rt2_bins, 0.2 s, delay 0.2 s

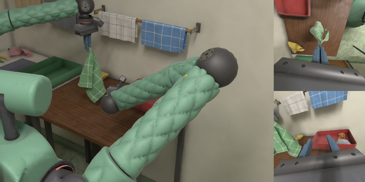R 688 35 222, 95 30 -12, 30 -95 0, 50. L 741 315 336, 1 1 -100, -99 14 -1, 2. Camera -357 -710 903, 73 48 -48, 56 -83 2

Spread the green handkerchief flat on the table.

0 128 128 128 128 128 128 139 117 122 136 128 129 135 248
